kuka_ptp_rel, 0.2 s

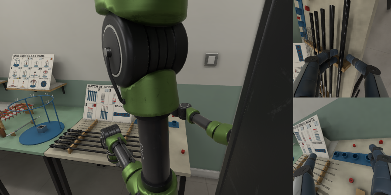R joints -36 31 55 85 -35 31, 682 286 910, 77 51 -39, 42 -86 -30, 126, tips 0 -75 146, 12 74 147, -12 74 147. L joints 46 -14 111 1 -96 -43, 376 433 753, 65 3 -76, -75 -4 -66, 20, tips 0 19 145, 12 -18 147, -12 -18 147. Torso joints 598. Base. Camera -180 155 1364, 89 21 -40, 22 -97 -2

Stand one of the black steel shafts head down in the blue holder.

L: PTP_REL {A1 0.14, A2 0.00, A3 0.19, A4 0.00, A5 -0.19, A6 -0.14}
L: GRIP(20.4)
